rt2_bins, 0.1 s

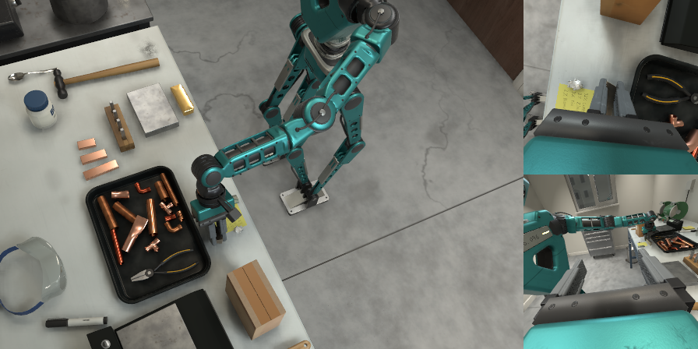R 353 -157 1170, -6 100 -7, 100 6 0, 94. L 607 498 927, 4 41 -91, 100 5 7, 17. Camera 824 953 2168, -28 -40 -87, -90 42 9

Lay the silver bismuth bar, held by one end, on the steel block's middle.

0 128 128 128 128 128 128 0 128 123 138 128 128 128 255
